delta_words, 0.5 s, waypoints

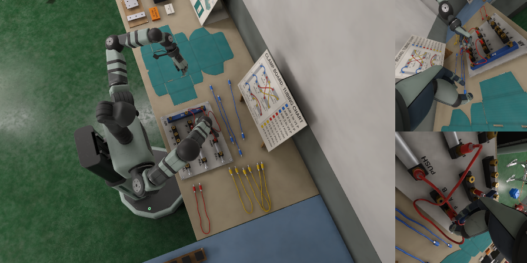R -7 1514 614, 47 66 59, -79 61 -5, 7, tips 13 22 105, 14 46 102, 6 36 62, -8 34 55. L -146 1410 856, -1 100 0, -72 -1 69, 13, tips 13 -22 104, 13 -58 105, 6 -37 62, -8 -33 56. Base. Camera 2408, -4 94 34, 100 4 0

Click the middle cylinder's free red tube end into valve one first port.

R right 3 down 10 near 3 tipnear 1 open 21t500500500i498542501m500499499r500500500 L right 2 down 1 away 1 tipaway 0 open 1t500500500i500500500m500501500r500499499 B500500500
